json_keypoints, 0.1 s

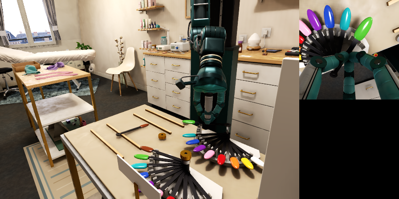R 427 209 102, 0 -1 -100, -92 -38 0, 0, tips 0 -9 153, 7 4 152, -6 4 153. Base. Camera 942 424 377, -71 -61 -35, -63 77 -6
{"arm": {"points": [426.3, 210.6, 222.1, 435.8, 213.1, 102.1, 417.3, 205.5, 102.1], "thumb": [0.0, -9.0, 152.8], "index": [6.6, 3.8, 152.2], "middle": [-6.3, 3.6, 152.7]}, "base": [0.0, 0.0, 0.000]}

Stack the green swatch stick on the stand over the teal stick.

{"arm": {"points": [426.3, 210.8, 218.9, 435.8, 213.4, 98.8, 417.3, 205.8, 98.9], "thumb": [0.0, 1.2, 147.3], "index": [-3.9, -2.3, 145.5], "middle": [5.7, -3.2, 145.2]}}
